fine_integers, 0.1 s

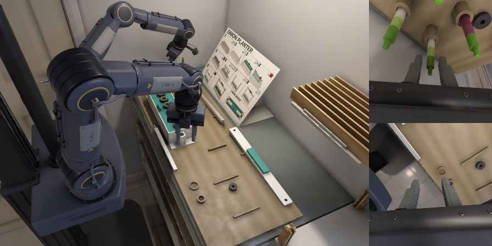R 381 -178 213, -1 0 -100, 86 -51 0, 38. L 543 431 101, -29 29 -91, -71 -71 0, 29. Base. Camera 144 -745 854, 28 67 -69, 93 -38 0
38149,-17843,21347,-27316,-15500,90,3802,54262,43124,10141,-27039,11206,5764,2851,0,0,0

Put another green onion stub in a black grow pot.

38161,-17866,21340,-27312,-15504,88,3802,54226,43135,9646,-27038,11204,5755,2851,16,20,1
